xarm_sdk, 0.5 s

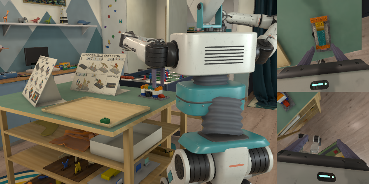R 369 -218 232, 0 0 -100, -2 -100 0, 128. L 553 84 83, 0 0 -100, 62 -79 0, 74. Base. Camera -982 537 394, 96 -20 -22, -21 -98 -2
right.set_servo_cartesian([369.3, -218.3, 232.4, -179.9, -0.2, -1.3])
right.set_gripper_position(850)
left.set_servo_cartesian([552.7, 84.0, 83.2, -179.9, -0.1, 38.0])
left.set_gripper_position(493)
base.move(0.0, 0.0, 0.0)

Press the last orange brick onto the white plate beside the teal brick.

right.set_servo_cartesian([369.3, -218.3, 232.2, -179.9, -0.2, -1.3])
left.set_servo_cartesian([506.5, 75.9, 162.3, -180.1, -0.1, 38.0])
left.set_gripper_position(850)
base.move(0.1, 0.0, 0.0)
